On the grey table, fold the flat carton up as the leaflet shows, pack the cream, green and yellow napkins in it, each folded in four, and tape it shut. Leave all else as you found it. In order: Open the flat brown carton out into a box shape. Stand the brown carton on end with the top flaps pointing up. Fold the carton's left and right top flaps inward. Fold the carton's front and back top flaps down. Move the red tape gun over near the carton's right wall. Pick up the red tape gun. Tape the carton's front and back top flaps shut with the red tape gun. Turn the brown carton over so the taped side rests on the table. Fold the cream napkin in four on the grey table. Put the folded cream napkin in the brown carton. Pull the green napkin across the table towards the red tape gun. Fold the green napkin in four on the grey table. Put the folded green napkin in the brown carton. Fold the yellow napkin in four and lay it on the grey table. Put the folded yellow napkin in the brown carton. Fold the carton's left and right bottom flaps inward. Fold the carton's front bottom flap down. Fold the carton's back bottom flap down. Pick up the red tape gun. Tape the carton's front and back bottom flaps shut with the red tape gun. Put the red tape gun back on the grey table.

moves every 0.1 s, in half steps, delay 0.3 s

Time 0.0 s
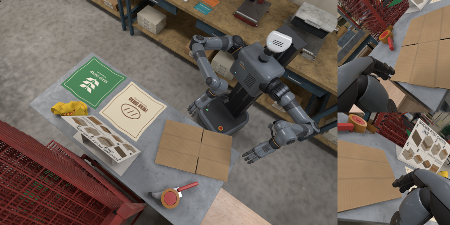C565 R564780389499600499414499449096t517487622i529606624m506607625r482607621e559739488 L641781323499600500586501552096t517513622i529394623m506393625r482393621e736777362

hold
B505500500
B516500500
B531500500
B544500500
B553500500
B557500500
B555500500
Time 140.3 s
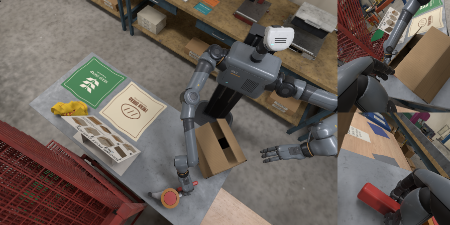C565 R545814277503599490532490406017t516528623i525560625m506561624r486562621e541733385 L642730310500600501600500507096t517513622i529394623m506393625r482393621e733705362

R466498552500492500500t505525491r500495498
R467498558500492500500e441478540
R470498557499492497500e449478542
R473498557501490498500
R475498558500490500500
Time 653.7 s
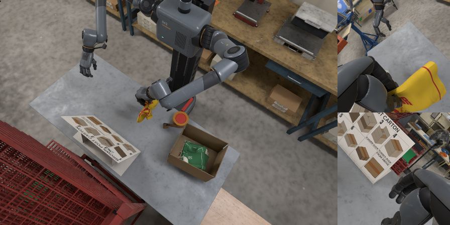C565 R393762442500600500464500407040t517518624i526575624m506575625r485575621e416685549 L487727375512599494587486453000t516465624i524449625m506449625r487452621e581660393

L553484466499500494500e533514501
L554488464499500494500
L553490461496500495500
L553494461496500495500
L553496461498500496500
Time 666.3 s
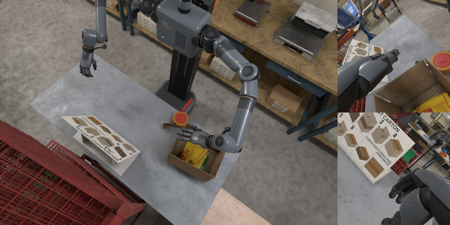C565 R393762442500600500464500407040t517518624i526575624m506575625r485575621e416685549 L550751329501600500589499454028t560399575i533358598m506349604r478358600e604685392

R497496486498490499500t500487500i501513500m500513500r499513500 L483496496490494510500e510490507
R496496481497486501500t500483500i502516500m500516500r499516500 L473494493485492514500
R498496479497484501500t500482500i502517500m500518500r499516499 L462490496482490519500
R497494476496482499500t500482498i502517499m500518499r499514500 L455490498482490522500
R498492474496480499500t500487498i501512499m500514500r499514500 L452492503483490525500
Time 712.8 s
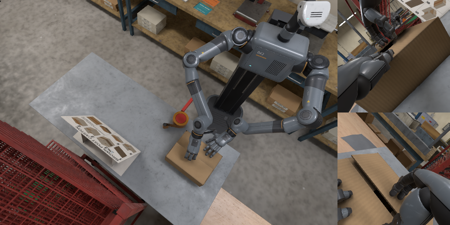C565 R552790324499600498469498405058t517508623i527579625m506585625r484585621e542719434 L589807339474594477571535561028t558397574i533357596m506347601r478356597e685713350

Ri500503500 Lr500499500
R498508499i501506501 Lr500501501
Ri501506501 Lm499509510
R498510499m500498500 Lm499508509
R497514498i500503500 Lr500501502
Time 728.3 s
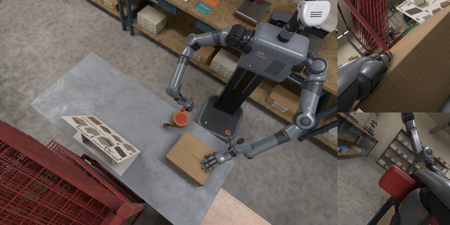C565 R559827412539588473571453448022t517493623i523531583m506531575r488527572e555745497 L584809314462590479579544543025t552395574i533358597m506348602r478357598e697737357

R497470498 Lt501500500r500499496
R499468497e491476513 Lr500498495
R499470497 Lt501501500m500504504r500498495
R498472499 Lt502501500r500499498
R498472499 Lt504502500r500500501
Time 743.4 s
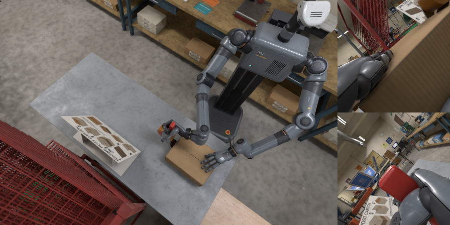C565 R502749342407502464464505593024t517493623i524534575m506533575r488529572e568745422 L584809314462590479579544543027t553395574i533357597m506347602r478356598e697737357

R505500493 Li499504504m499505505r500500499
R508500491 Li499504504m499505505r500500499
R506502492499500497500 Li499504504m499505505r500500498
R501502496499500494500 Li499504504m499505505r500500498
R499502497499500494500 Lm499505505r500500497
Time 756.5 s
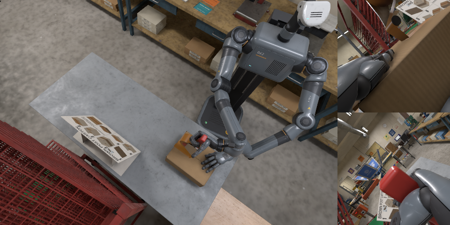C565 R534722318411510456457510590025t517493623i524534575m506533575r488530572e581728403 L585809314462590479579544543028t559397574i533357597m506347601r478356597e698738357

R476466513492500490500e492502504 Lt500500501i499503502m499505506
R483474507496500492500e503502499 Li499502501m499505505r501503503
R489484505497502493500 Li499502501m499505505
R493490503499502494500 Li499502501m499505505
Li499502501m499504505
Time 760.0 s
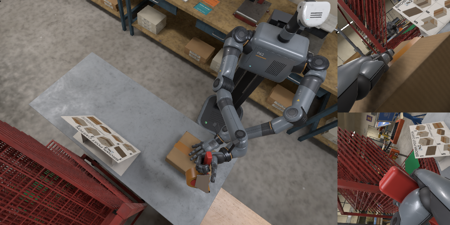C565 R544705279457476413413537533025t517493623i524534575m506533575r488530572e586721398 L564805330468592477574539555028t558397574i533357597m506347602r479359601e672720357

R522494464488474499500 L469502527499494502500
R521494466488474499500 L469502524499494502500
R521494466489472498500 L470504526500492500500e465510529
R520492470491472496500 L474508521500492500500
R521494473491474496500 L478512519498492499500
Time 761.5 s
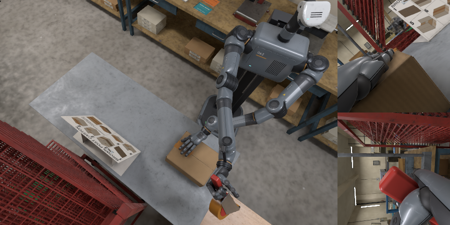C565 R563702257519454413420544459025t517493623i524534575m506533575r488530572e586710395 L550810340470591471566542562030t558397574i534355594m506345599r478354596e659731372

R524492500499472497500 L524512519504506498500r500501499
R525492503498470499500 L523512516505506496500i499504504m500504505r500500497
R527496504500470500500 L522510518505508496500m500505506
R528498505502472501500 L522510518t500501501i500503504m500506507r500499496
R529496508501472503500 L522510518502506497500i500503504r500502500
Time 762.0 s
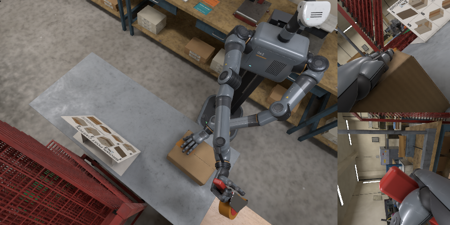C565 R571700256540452422435545439025t517493623i524534575m506533575r488530572e586701394 L554810343468591473569542559030t558396574i534356594m506345599r478354595e663732368

R531494512501472503500 L523510516502506497500r500503504
R531496514501472506500e477516509 L523510516503506495500i499505505m500507507
R533498515502472508500e476522510 L522512518503506495500t501500500i499505505m500507507r500501504
R534504518502474508500e481514506 L523512516502508497500i499505505m500507508
R535500519502474508500e488504504 L525512517502508497500t499499500i499504505
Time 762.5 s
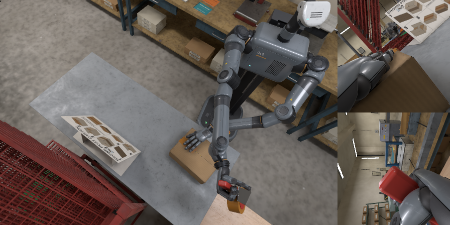C565 R579700259560453435452544424025t517493623i524534575m506533575r488530572e585701395 L559810347467591475572542556030t557397574i534356595m506345599r478355594e668730364

R536500522499474512500e491504503 L525512517503506495500t501500500m500507508
R536502525500474514500 L525512517503506495500r500502502
R536506525500476514500 L523512516503506495500t502500499i499505506m500508508r500502503
R536508525500476514500 L522512518503506495500t503501499m500508508e510490490
R537510528499476516500 L523512516503506495500i499505506m500508508r500502503
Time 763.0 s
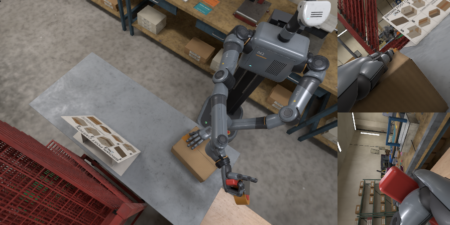C565 R590701265580462454469541414025t517493623i524534575m506533575r488530572e580705397 L564809350465591476575542551029t557397574i533356595m506346600r478355596e674729360

R538508529498476518500 L525512517503506495500t499500500m500508509r500501501
R539512532498478518500 L525512517503506495500t499500500r500501501
R538514533498478518500 L525512517503506495500t498499500m500508509
R537516535496478519500 L525512517505506493500
R539516534496478519500 L525512517505506493500t497499500i499505506r500502502
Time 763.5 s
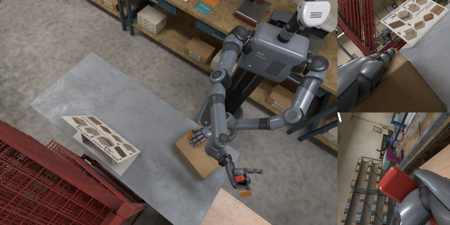C565 R601705273593475473483535408025t517493623i524534575m506533575r488530572e576708398 L569809354464590478577543547029t560397574i533357596m506346601r478355596e678727357

R538518536495480518500 L525512517503506495500t499500500
R537516538494480520500e480506511 L525512517503508495500i499505505m500508508
R538518541494480520500e480504511 L525514517503508495500i499506506r500503503e510490492
R538516541492480519500 L525514517503506495500m500508508
R538520541492480519500 L523512516505506493500i499505505
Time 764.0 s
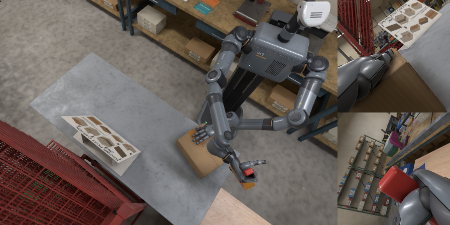C565 R611711284599491492495529405025t517493623i524534575m506533575r488530572e572711401 L574809357463591480580542543028t557397574i533357596m506347601r478355596e682726355

R537522542491480520500 L523512516505506493500m500508508
R534518538492484519500 L521514515505506493500
R527514531495488514500 L519514515
R520510524498490511500 L516514511503504492500
R513506516497492508500 L513514509
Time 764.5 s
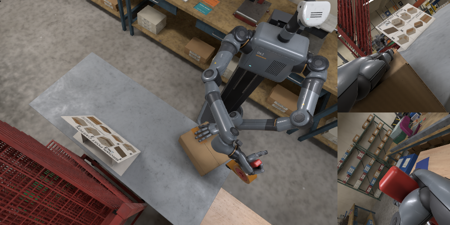C565 R622717295599508509507522403025t517493623i524534575m506533575r488530572e567715405 L579809360461590482582543539028t558397574i533358597m506347601r478356597e686725353

R506504509
R501500503498498503500 L507514507503502495500
R500498500
R500498500499500504500
hold
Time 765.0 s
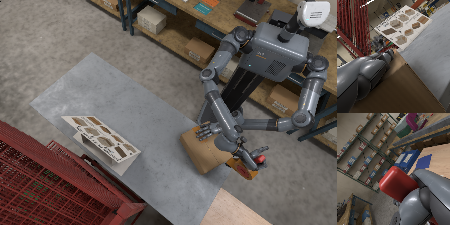C565 R625719299598514515512521403025t517493623i524534575m506533575r488530572e566716406 L580809361461590482582543538028t558397574i533357596m506347601r478356597e687725353

hold
Li499505506
hold
R502496501
R501494503 Lr500502503
hold
Li499505505m500509509
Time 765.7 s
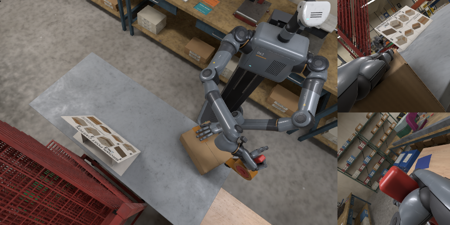C565 R625719299598515515511521403025t517493623i524534575m506533575r488530572e566715406 L580809361461590482582543538028t558397574i533357597m506347601r478356597e687725353

hold
Lr500501502
R499500497499500502500
R498508492499502502500
R496514485497506501500 L504514505r500502502
R491522477497508501500 L502514504r500503503
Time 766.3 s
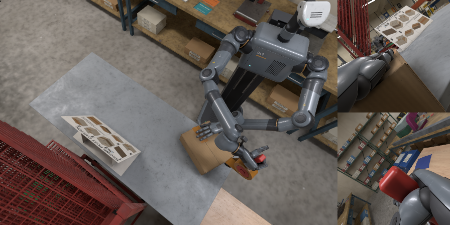C565 R625719299598515515511521403025t517493623i524534575m506533575r488530572e566715406 L580809361461590482582543538028t558397574i533357596m506347601r478355597e687725353

R488528475497510501500 Lm500508509r500502502
R488532475498512499500 L502516504r500501501
R489534478498512499500e509510497 L501518503
R489534480496512499500e506512502 Lm500507507r500501500
R489536485496512499500e502516504 Lr500501500
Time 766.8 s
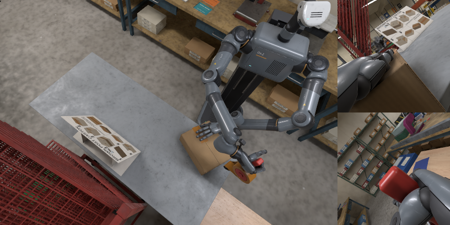C565 R623724294599514508505519402025t517493623i524534575m506533575r488530572e569718404 L580809361461590482582543538027t558397574i533358597m506348602r478357598e687725353

R492540490498510499500e504522505 Li499504504r500501500
R492540494e508518503 Lr500501499
R491540499497502501500e509516501 Li499503504r500501499
R489540502e507514500 Li499504505r500500498
R488542504e510514500 Li499503504r500500497
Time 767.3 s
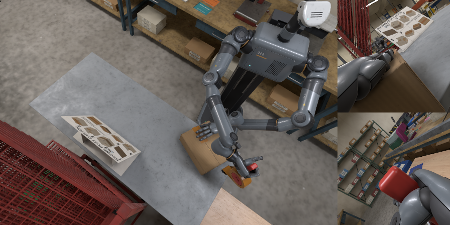C565 R621734290599512498496517401025t517493623i524534575m506533575r488530572e571723405 L580809361460590481581544538027t558397574i533358597m506348602r478356598e687726353

R487540505e508514498 Lt502501500m500507507r500499496
R487540508e503516502 Lr500498495
R489534509e501514506 Li499503504r500500497
R489526512e494514508 Lt503501501i499503503r500501502
R491520513e490512510 Lr500502504
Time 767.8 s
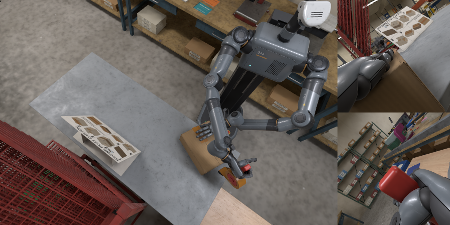C565 R619746291599512498496516401025t517493623i524534575m506533575r488530572e573727406 L580810361460590482582544538029t558397573i533357596m506347601r478355595e687726353

R492512512e488510511 Lt501500501i499504505
R494506508e491508506 Lt497499500i499503504r500502503
Re495502504 Lt498499500i499504504r500501501
R497500501 Lt496498500i499503503r500501502
Lt495498500i499503503
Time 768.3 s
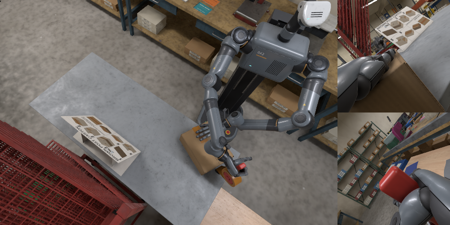C565 R617752294599512498496516401025t517493623i524534575m506533575r488530572e572730408 L580810361460590482582544538029t561398574i533357597m506347601r478356596e687726353

Lt497499500i499503503
Lt500500499i499504504r500501501
Lt500500499m500508508
R495500497 Lt501500500i499505504
Lt499500501r500501502
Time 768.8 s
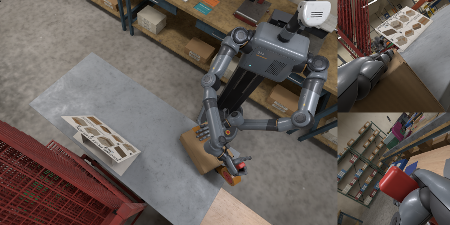C565 R617752294599512498496516401025t517493623i524534575m506533575r488530572e571730408 L580810361460590482582544538028t557396574i533357596m506347601r478355596e687726353

Lt500500501i499505505
Li499505504m500508509
Lt501500500i499506506r500500501
hold
R495500504 Lt499500500i499504505m500509509r500502502
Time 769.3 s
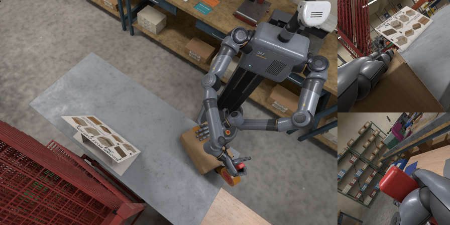C565 R616752294599512498496516401025t517493623i524534575m506533575r488530572e572730408 L580810361461590482582543538028t557397574i533358596m506347601r478355596e687726353

R492500509 Li499505506m500508508r500502502
R490502510503498502500 Lt501500500m500508508r500501501
R494502508507496505500 Lt501500500m500508508r500502502
R497504505510494507500 Li499505506r500501500
R495504504510494510500
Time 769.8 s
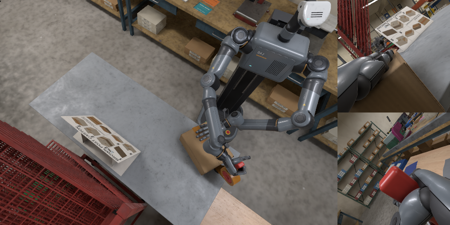C565 R616752295599512498496516401025t517493623i524534575m506533575r488530572e571731409 L580810361460590482582544538027t557396574i533358596m506347602r478356598e687726353

R495502504510496510500 Lt501500500i499505506r500500499
R492502504512496508500 Li499504505r500500499
R492502504510496507500 Lm500507507r500500499
R493502503510498507500 Li499504504r500500498
Rr500499493 L502516501t499500500i499504504r500500498
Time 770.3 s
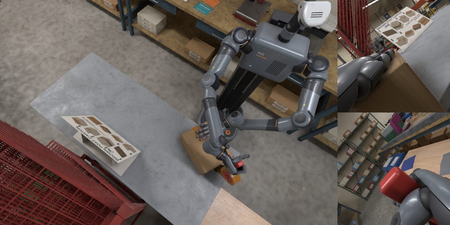C565 R615753297599516504501523403026t516492623i524534575m506534576r488532574e570728408 L580809361460590481582544538028t560397574i533358597m506348602r478356598e687726353

Lr500500497
Lt499500500r500499496
Lt499499500r500498495
Lt499499500i499504505r500500497
Lr500502503
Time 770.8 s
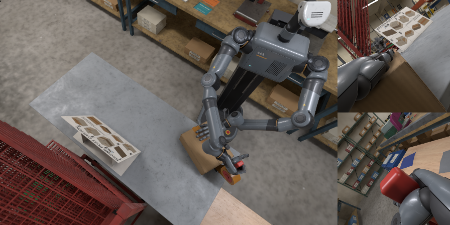C565 R615753297598517506502524403026t516491623i524534575m506534576r488532575e570727408 L580810361460590482582544537028t558397574i533357596m506347601r478355596e687726353

Li499504505
R492494504508500506500 Lt499500500r500501503
R490484508510498507500 Lt501501500i499503504
R489476509507498507500 Lt500500501r500501502
R490474508505500506500 Lr500502503
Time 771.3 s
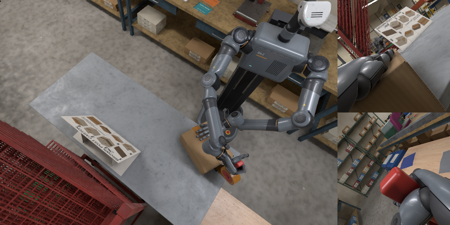C565 R615752298598517507502524403026t516491623i524534575m506534576r488532575e570727408 L580810362460590482582544538028t558396574i533357596m506347601r478356596e687726353

R490476508505502503500e474486509 L504514498t499500500i499504505r500501502
R488474506e474482509 Lt500499500r500501502
R488474506505502503500e477486509
R490474508e478488507
R490476508505502503500e477484509 Li499504504m500508509
